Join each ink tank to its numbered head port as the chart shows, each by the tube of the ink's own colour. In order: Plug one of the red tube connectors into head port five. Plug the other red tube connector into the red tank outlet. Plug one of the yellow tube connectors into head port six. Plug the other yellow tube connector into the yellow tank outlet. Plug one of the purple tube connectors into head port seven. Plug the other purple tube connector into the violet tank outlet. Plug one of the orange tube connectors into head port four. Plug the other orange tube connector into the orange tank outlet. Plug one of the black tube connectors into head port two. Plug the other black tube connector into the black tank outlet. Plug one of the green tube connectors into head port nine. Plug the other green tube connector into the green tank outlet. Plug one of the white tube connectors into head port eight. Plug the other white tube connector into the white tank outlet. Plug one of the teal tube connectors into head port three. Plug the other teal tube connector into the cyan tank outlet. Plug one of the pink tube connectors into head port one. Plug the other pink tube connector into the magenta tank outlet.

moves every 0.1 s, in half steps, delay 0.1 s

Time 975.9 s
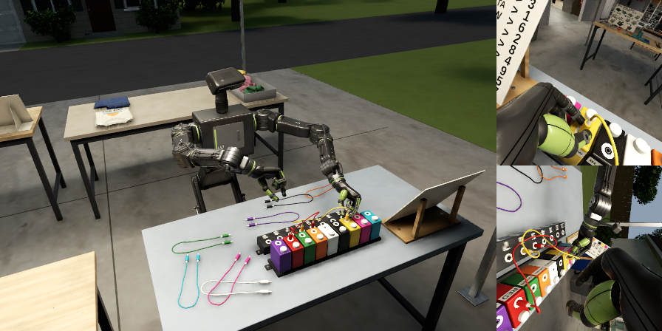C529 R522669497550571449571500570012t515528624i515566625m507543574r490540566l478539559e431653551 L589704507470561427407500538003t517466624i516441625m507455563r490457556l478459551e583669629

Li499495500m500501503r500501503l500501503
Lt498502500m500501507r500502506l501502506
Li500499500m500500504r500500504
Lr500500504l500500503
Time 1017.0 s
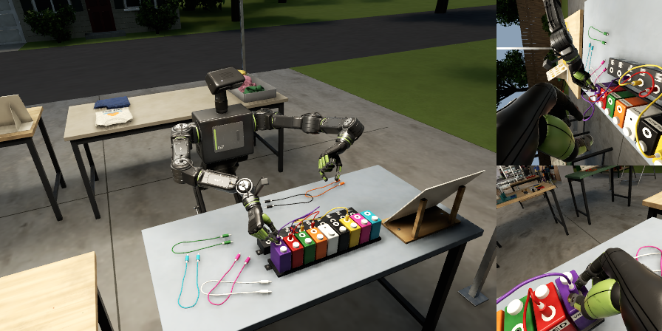C529 R517702477570566471462499408000t517538624i516559626m506545563r490543556l478541551e426671550 L573668518501571429600500501013t516473624i515433625m506457574r490460566l479461559e571651615

hold
R501518502
R500512504t501531485m501500499
hold
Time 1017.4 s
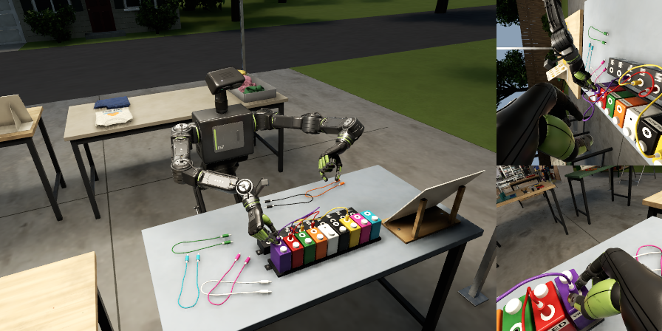C529 R518703477569566471462500408000t517538624i516559625m506545563r490543556l478541551e426671550 L573668518501571429600500501013t516473624i515433625m506457574r490460566l479461559e571651615

hold
R501512504
R501504504
R501498504
R501496504
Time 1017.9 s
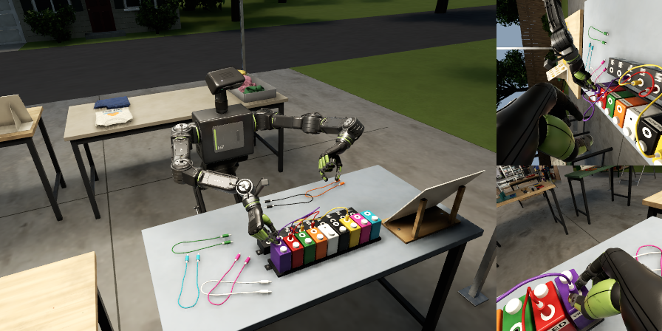C529 R518703477569566471462500408000t516538624i516559626m507545562r490543556l478541551e426671550 L573668518501571429600500501013t516473624i515433625m506457574r490460566l479461559e571651615

hold
hold
Rt502524490i505475489 L503504520500490500500
Rt500508497i501491497 L510512537500478500500
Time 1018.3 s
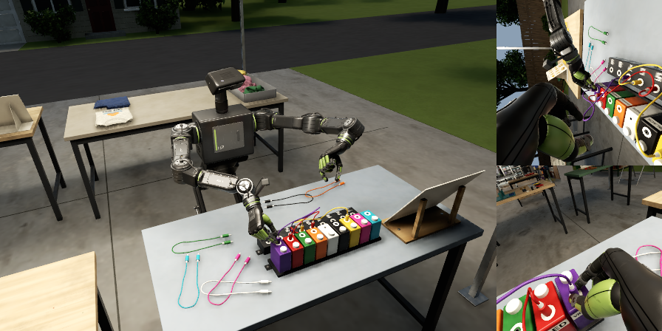C529 R518702477569567471461500408000t515538624i516559626m507545562r490543556l478541551e426671550 L573668517501571429600500501013t516473624i515433625m506457574r490460566l479461559e571651615

Rt500499500i500501500 L517518549500470500500
Rt500497500i500503500 L519520555500466500500
Rt500495500i500504499 L517522558500464500500
Rt500490500i499507499m500499505r500499502l500500503 L515524556500464500500
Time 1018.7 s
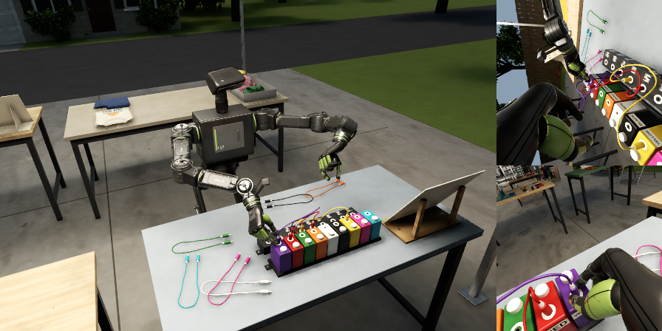C529 R518702477569567471462500408002t515537624i515562626m507545562r490543556l478541551e426671550 L577672527516571431597499522013t516473624i515433625m506457574r490460566l479461559e585657633

R489490504500498500500t500492500m500499504r500498506l500499503 L515524556500464500500e529502581
R475478507500496500500i500503500m499499508r500499504l501498506 L517524556498462501500e522496575
R465466515501494504500i500499500m499500505l501498504 L515522556498462501500
R463460527504490511500i500498500r500500502l500500503e459466494 L515522556501464502500
